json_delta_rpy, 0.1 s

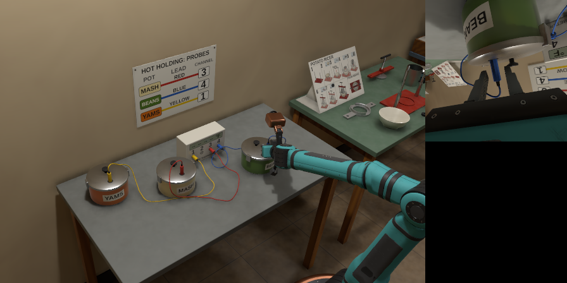R 634 -54 131, 80 -38 -46, 43 90 0, 33. Base. Camera -412 1015 1234, 65 -48 -59, -57 -82 4

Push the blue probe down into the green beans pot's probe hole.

{"arm": {"position": {"x": -3.1, "y": 1.4, "z": 1.9}}}
